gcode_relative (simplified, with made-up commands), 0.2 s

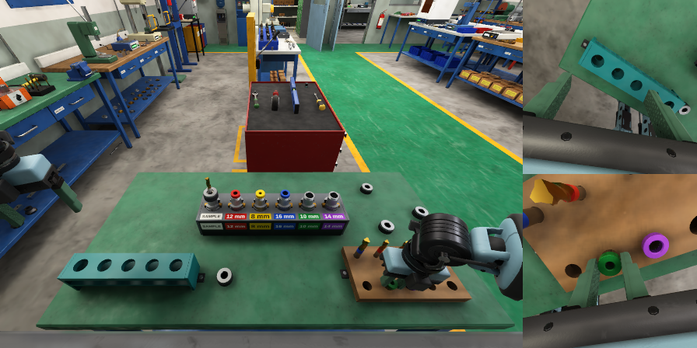R 294 -329 53, 1 1 -100, -17 -99 -1, 27. L 352 439 260, 1 1 -100, 35 -94 0, 90. Base. Head 0 42. Camera 94 0 599, 74 0 -67, 0 -100 0

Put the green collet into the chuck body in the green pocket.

T1 G91 G1 X2.7 Y2.4 Z32.7 A0.0 B0.0 C0.0 S18.7
